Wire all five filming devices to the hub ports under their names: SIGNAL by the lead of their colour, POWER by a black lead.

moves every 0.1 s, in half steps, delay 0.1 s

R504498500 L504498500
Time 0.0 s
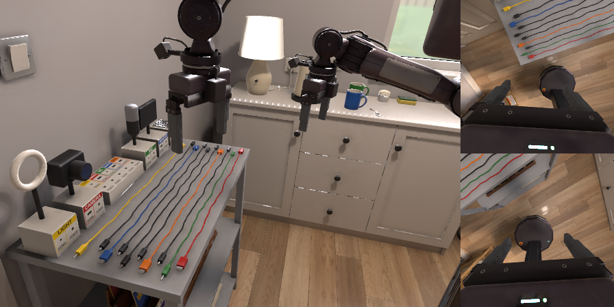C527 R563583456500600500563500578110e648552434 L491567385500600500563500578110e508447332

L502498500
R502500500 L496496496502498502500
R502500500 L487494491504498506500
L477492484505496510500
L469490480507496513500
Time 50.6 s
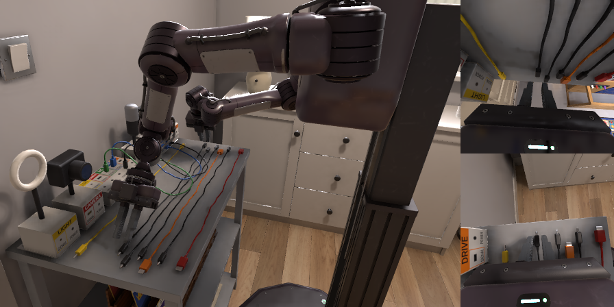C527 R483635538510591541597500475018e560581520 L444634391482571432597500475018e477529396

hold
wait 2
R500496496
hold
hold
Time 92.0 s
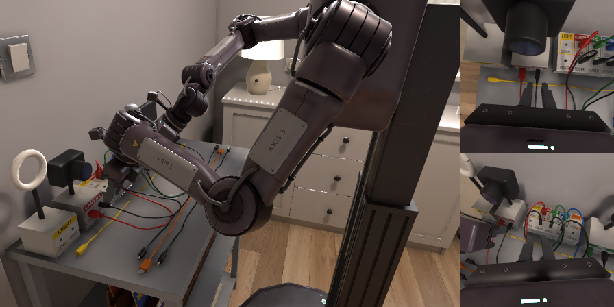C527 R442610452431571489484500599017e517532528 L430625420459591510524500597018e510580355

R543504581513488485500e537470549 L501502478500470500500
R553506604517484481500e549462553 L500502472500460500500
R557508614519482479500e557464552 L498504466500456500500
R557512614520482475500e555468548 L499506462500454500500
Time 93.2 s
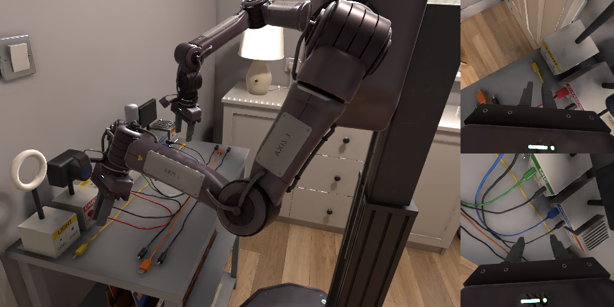C527 R465622513490598519428479566053e526517539 L429629398470591471431500572018e515584360

R506524561535470462500 L498506466500454502500
R506524561535470462500e439524420 L492508469500452502500
R506528557532470464500e442536414 L482514475500454500500
R503530550530472466500 L471516482500460500500
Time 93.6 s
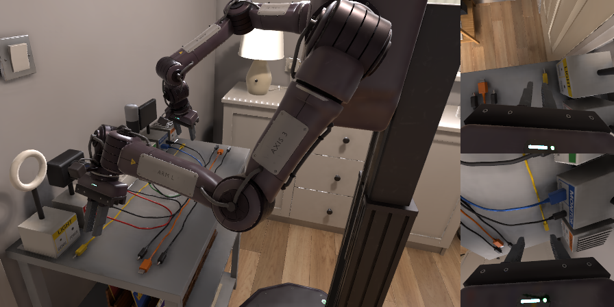C527 R466628527510589544410489543053e512520524 L427632391482591462409500542018e513583362

R504532534526478474500 L468516494500474500500
R503530518517486483500 L474512502500486500500
R503518508509492493500 L488504503
L498498502
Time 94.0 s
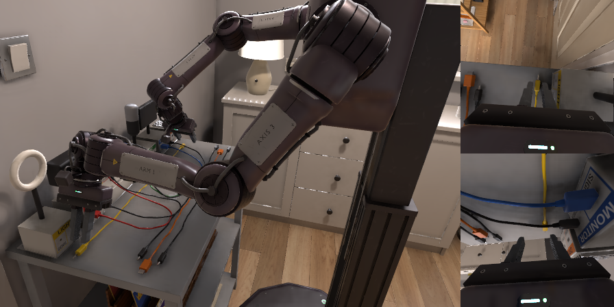C527 R466635534518578560404501528053e505531508 L421635390490591459403501525018e504579367

L502496500500500502500
hold
hold
hold
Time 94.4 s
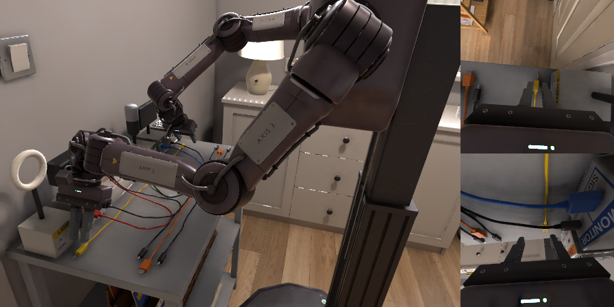C527 R466635534518578560404500528053e505531508 L421635390490591459403500525018e504579367

hold
hold
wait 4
L504498498
hold
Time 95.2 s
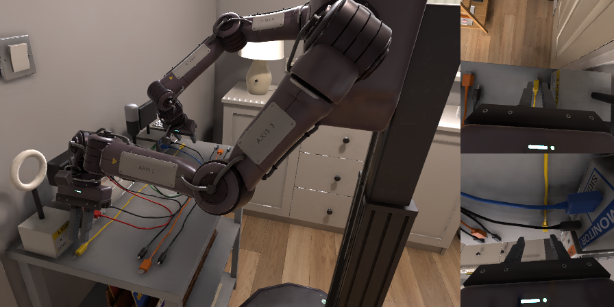C527 R466635534518578560404500528053e505531508 L421635390490591459403500525018e504579367

hold
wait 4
R502508498 L504510502500502500500
R500518498500498500500 L504522502
R500522498500496500500 L504526500500502500500
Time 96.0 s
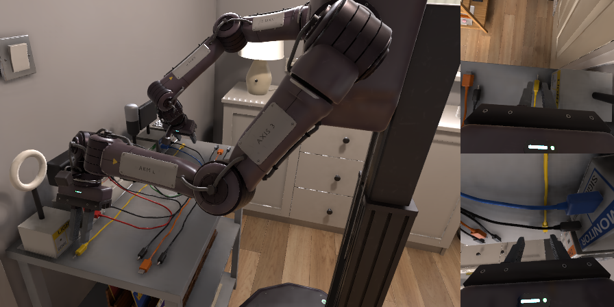C527 R466636534518578560404500528053e505532508 L421636390489591459403500525018e504579367

R502522498 L502522500
R504520500 L504520498
R504516500e505532490 L502516500
R504508500e504524494
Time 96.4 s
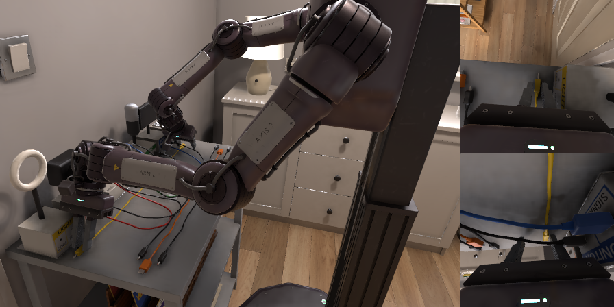C527 R466641534517578561404500526053e505536505 L421642390489591459404500526018e504579367

R504504500
hold
hold
R504504500500500500460 L502500500500500500482
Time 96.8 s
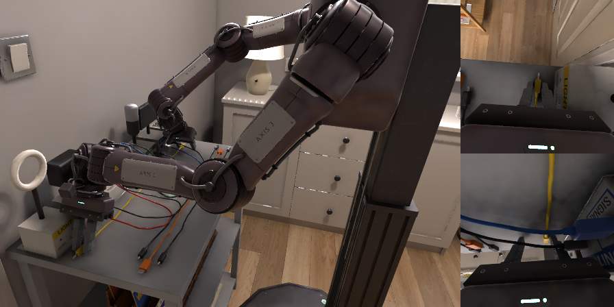C527 R466642534517578561404500526053e506538505 L421643390489591459403500526018e504578367

R504504500500500500460
R504504500498500500460
hold
hold
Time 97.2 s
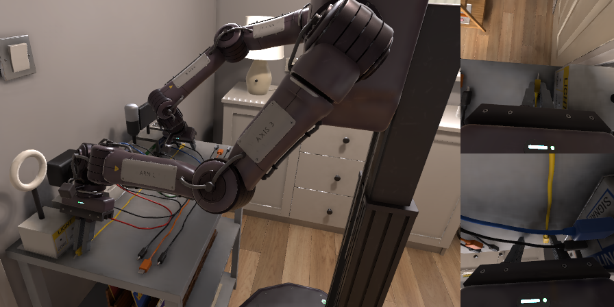C527 R466642534517578561404500526052e506538505 L421643390489591459403500526011e504578367

R504504502500500500460
R506504502500500500468
hold
hold
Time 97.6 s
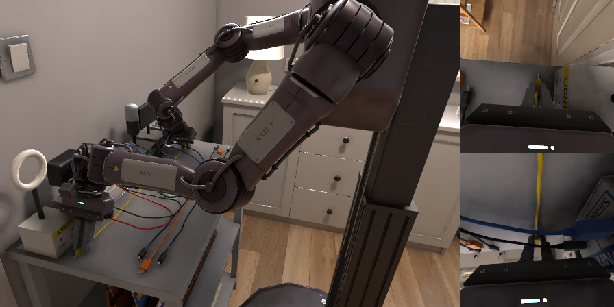C527 R465642533517577561404500526012e506538505 L421643390489591459403500526011e504578367

hold
hold
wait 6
R516484497498500502500 L506488500
R533466490496502504500 L512476501
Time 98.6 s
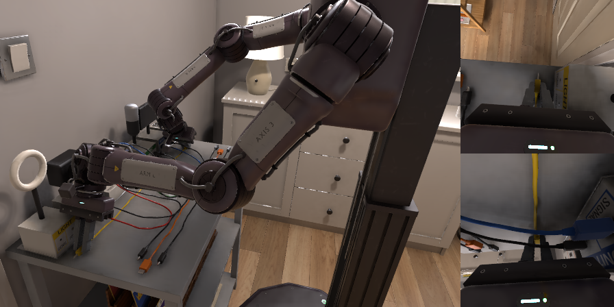C527 R465642533517577561404500526011e506538505 L421643390489591459403500526011e504578367

R563468482493510510500 L528470498500504500500
R594486470491514515500 L547476491500506500500
R613494463489516519500 L563484484500508500500
R619496460489518521500 L575492481498512500500
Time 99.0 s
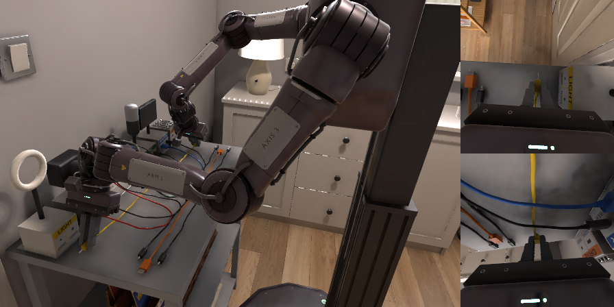C527 R478637530514581556405494532011e511529521 L426638389488591460404500529011e510582364

R619498460487520521500 L579496481498514500500
R613498459485520521500 L577498481500514500500e564518472
R571488461482524529500 L577498481500512500500e566514472
R515476461480530537500 L579498481500512498500
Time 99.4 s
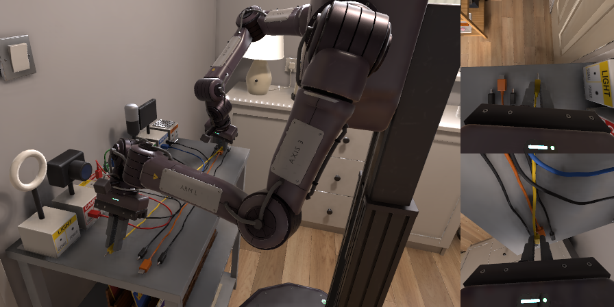C527 R504636521506589546413482546011e525526538 L444636385483591461408500539011e525587356

R468468464477534541500 L580498479500512498500
R440464470475534540500 L578498479500512500500
R428462467475532540500 L577498481498514500500
R426462463475532542500 L573496483498518500500
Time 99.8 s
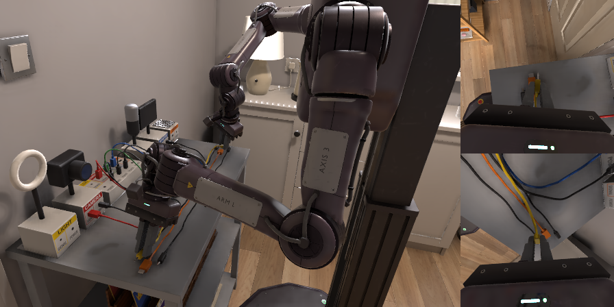C527 R498629513486595529439469573011e538522548 L463636381479591463412500548011e545587344

R423462451477534543500 L545490491500526500500
R422464437477534543500 L508484503500534498500
R421470419477530539500 L475482510500536498500
R422474407480526535500e442518462 L457480517500538500500
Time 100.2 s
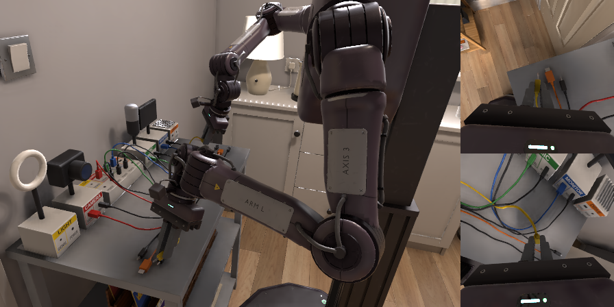C527 R483621502464591519467468589011e539523548 L471634380473590467423501564011e550584338

R427478397482524531500e426520443 L451478519500538500500
R431480393484524529500 L453478515500538500500
R435480393484522529500 L457480511502538500500
R435480393484522529500e435536420 L459484509502538500500
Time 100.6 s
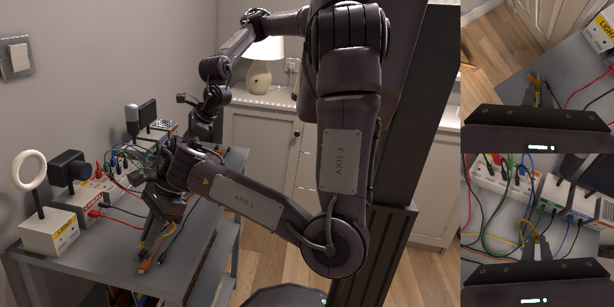C527 R464616477444582515495478598011e520531532 L459629384464591478448501586011e546586343

R435480395484522527500e444542412 L457488507500538502500
R433480395484520527500e467566416 L458492505500538502500
R431482397484522527500e479570418 L460494499500538500500e469500508
R428486407486522527500e479552418 L464496498500538500500
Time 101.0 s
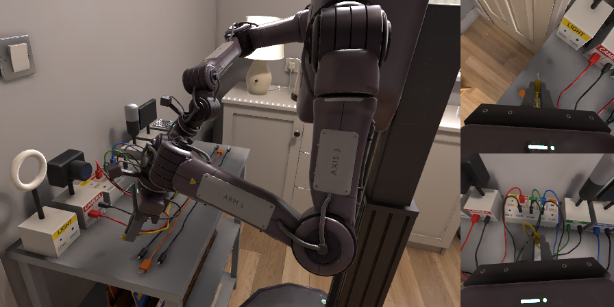C527 R450613456433572516513490599011e513540518 L450627385459591488472500596011e543587344

R428510443491514519500e478510436 L464498496500538500500
R427540485495504510500 L464502494500538500500
R433552508 L460504493500538500500
R445552508500498502500 L456508495500538500500
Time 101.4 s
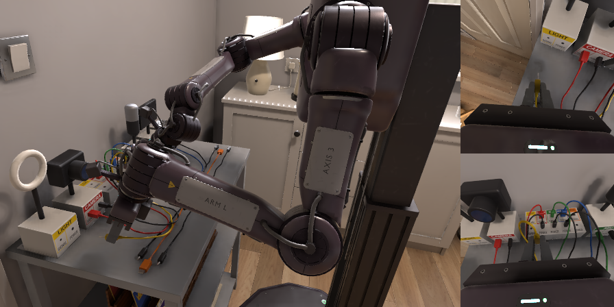C527 R434616442426564520525500597011e508545503 L441627384458591501502500600011e536585342

R450534499 L452516501500528500500
R447512490 L449524507500518502500
R444500498e489492457 L451522511
R443498512e490492463 L457516511
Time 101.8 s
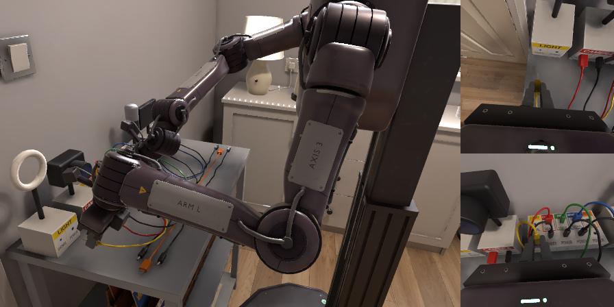C527 R421624441425564519525500597011e506545494 L430631384459591510524500597011e527581340

R449496519e494496470 L467508512500500500500
R457498517 L475502508
R475496510 L488498505
hold
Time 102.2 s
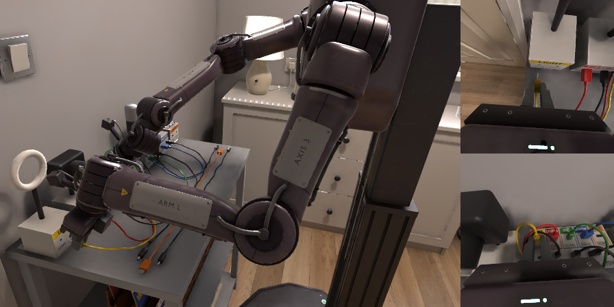C527 R409624444425564519525500597011e504544487 L422634386459591510525500597011e520581343

R502496502
hold
hold
hold
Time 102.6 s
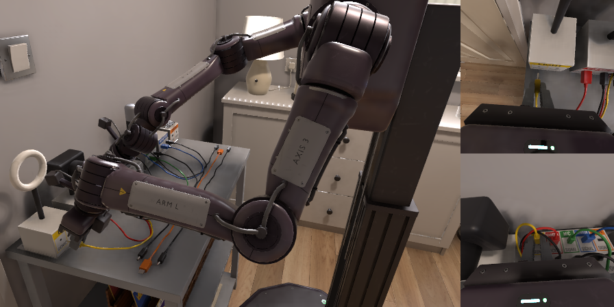C527 R408624444425563519524500597011e504544487 L421634386459591510525500597011e520581343

hold
hold
R504498500
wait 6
R502500504 L492500503
L484500507
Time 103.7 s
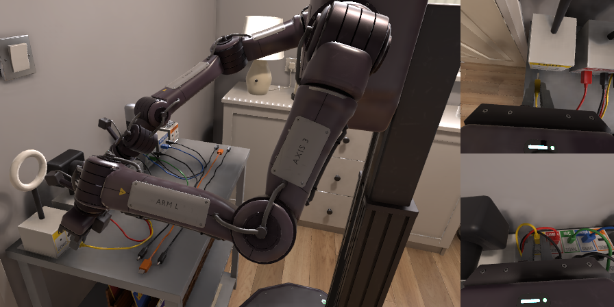C527 R408624444425563519524500597011e504544487 L421634386459591510525500597011e520581343

R502506504 L484498507
R502510502 L488498505
R504516500 L488498505
R504522502 L480498507
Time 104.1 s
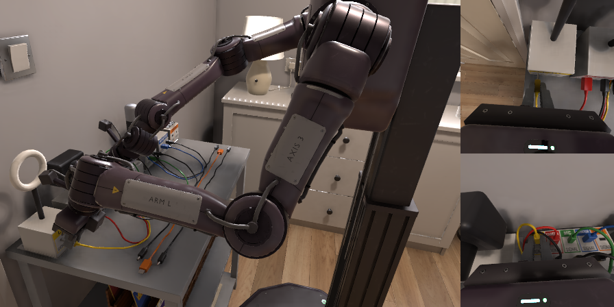C527 R407625444424562519525500597011e505545485 L418634387460591510525500597011e516580345

R504534500 L471498508
R504536500 L475500508
R506530500 L480500507
R504532500 L478500507
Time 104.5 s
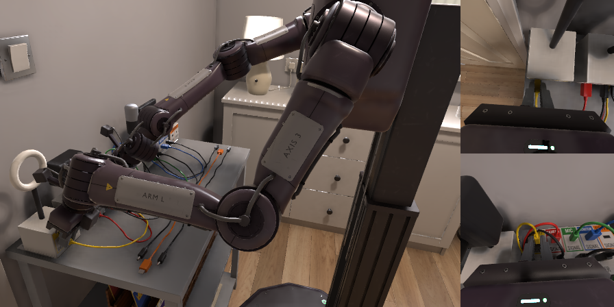C527 R407629444423561520525500597011e506547483 L415634388460591510525501597011e513579347

L476500506
R504530500 L480500507
R504514500 L492500503
R504498500e495486510 L502500500
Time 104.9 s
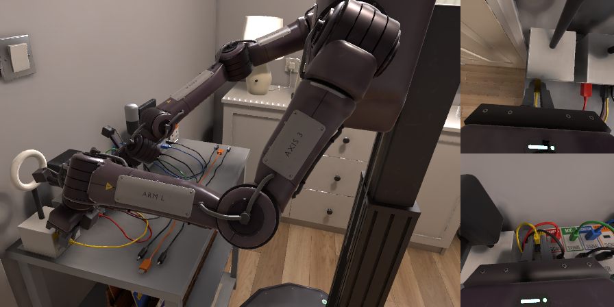C527 R407629444423560520525500597011e506548482 L415634388460591510525501597011e512579348

R504494500 L504500500
L504500500
R504494502
hold
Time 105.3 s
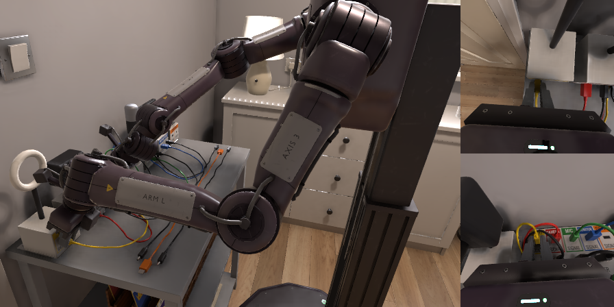C527 R407629444425563519524500597011e505546484 L415634388459591510525500597011e514579346

R504494502500500498510 L504500502500500500510
R504494502500500500507 L504500500500500500507
hold
L504500500
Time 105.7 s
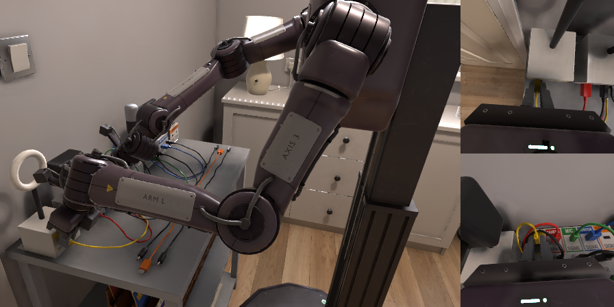C527 R407629444424563519524500597011e505546484 L415634388459591511525500597011e514579346

hold
hold
R508498501 L504496500
R522486495 L508488501
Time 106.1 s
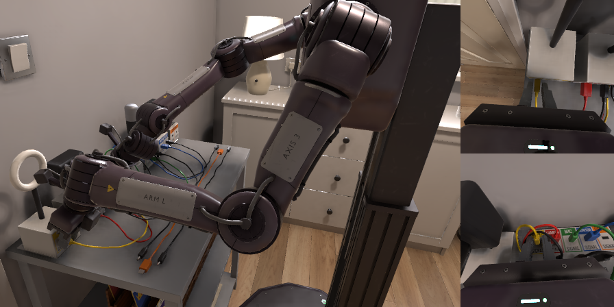C527 R408628445425563519524500597018e505545485 L415634388459591510525500597018e515579346

R541468493 L514480499
R557452488 L522468497
R569444487500500498500e501486542 L530462494500498500500
R579440493500500496500e505490544 L536468496500486500500
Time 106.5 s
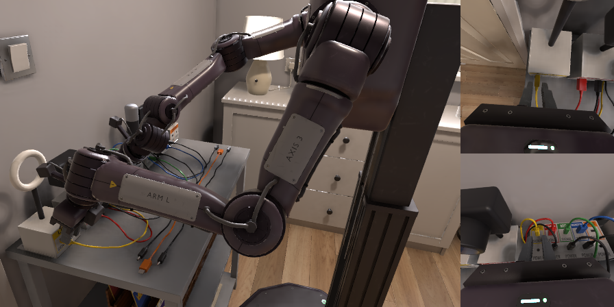C527 R417620442425563519524500597018e505543492 L418629387459591510525500597018e516580345

R582442507502498494500 L538478499500476500500
R581462543507492490500 L536488500500470500500
R579486579509488485500e533496584 L532496502498466500500
R576500599511486479500e536486589 L532502506498466500500
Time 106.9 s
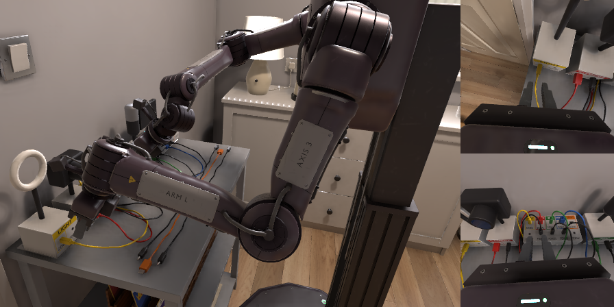C527 R435610448428567518519495598018e508542506 L426625386458591503506500600018e522583347

R573504603513486479500e542480587 L532502506500466500500
R573508603513486479500e548474585 L532502502500466500500
R573510603514484477500e555470582 L530502500500466500500
R573512605516482473500e559470578 L532504502500466500500
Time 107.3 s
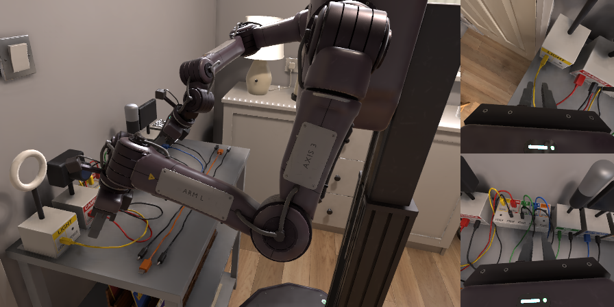C527 R450611470437576517506484598018e518538526 L432626387459591491479500598018e528586349

R573514603516480469500e560468566 L530502504500466500500
R572518599520474463500e551468549 L530502504500466500500
R568522591523470459500e536472530 L530502502500466500500
R561524582525470458500 L530504500500466500500
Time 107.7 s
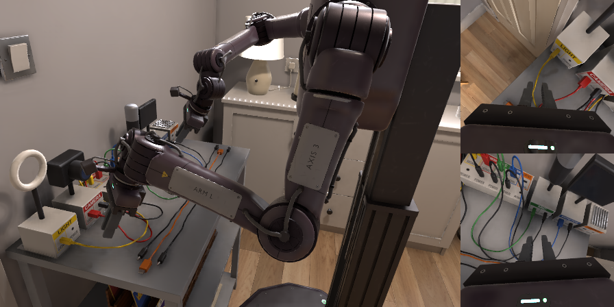C527 R467615495457588519479470593018e532529543 L440627388464591479451500587018e531587351

R555522572525470458500 L528504500500466500500
R550522563525470458500e486482493 L528502500500466500500
R546522557525470458500e467466482 L530502502500466500500
R542520555525470458500e454454471 L530504502500466500500
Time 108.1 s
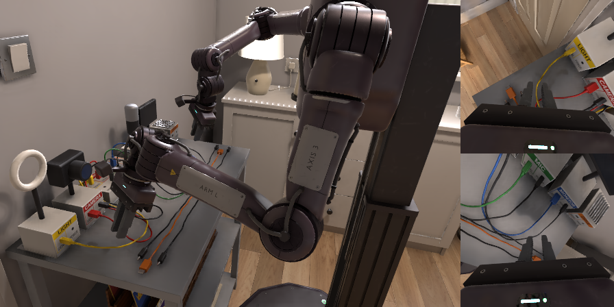C527 R477620508478594528451465580018e533527544 L445628388469591471432500573018e532588351

R540518555525470458500e450458465 L530504502500466500500
R539518553525470458500e448472461 L530504502500466500500
R539518553525470460500e457490459 L530504502500466500500
R539518553525470460500 L528508502498466500500
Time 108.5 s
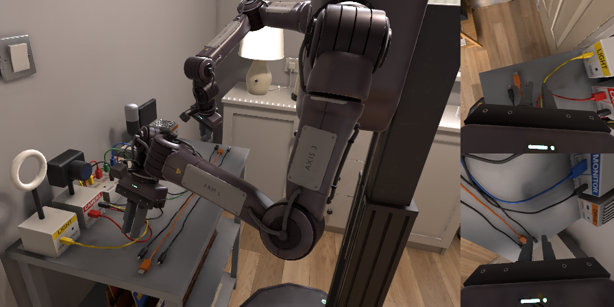C527 R486625521500590543424472558018e523518537 L452629389478591464415500553018e533589353

R539520551525468460500 L528512502498468500500
R535524548525470460500e455514447 L522514501500472500500
R529526542523472461500e454518439 L518518501502478500500
R518526527518478471500 L510518499500484500500
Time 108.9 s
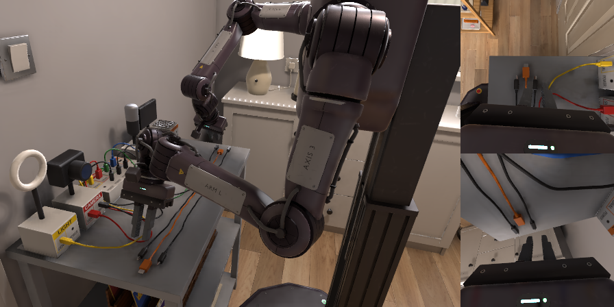C527 R493630532515578561407491534018e515520528 L457632390487591460405501531018e533589355

R513528513513486481500 L506516498500490500500
R506518504507492490500 L504508500
L502502500500498500500
hold
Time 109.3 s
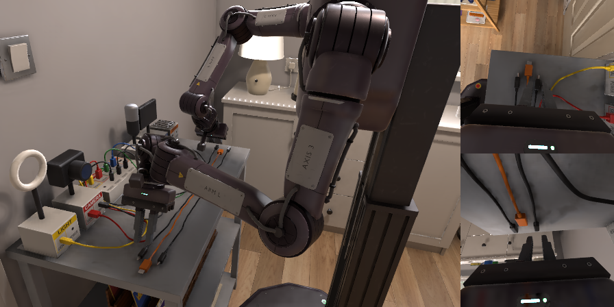C527 R495635535518570569403501525018e510526519 L458635390490591459403501525018e533589355

hold
hold
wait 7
R500508500 L498510498500504500500
R498518500 L498520498500508500500
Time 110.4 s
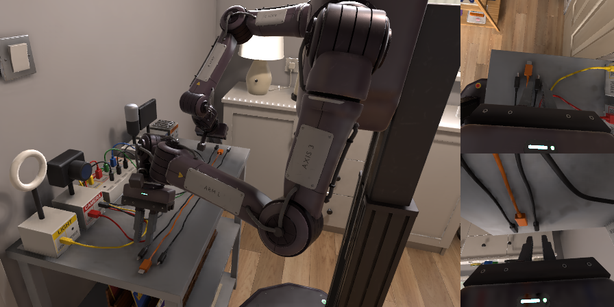C527 R495635535518571569403500525018e510526520 L457635390490591459403501525018e533589355

R500524498 L498524498500508500500
R500524498 L500526498
R500520498 L502522500500502502500
R502518500 L502518500
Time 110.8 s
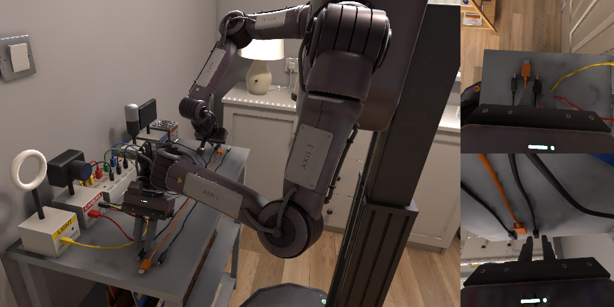C527 R495640535518571569403500525018e510530518 L457640389488591459404501529018e532588354

hold
R502504500
hold
hold
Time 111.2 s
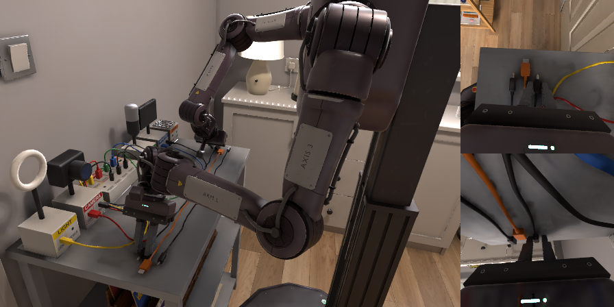C527 R495642535518570569403500525018e509532517 L457643389487590459405500530018e531588353

R502504500498500500482 L502502500500500500482
hold
hold
hold
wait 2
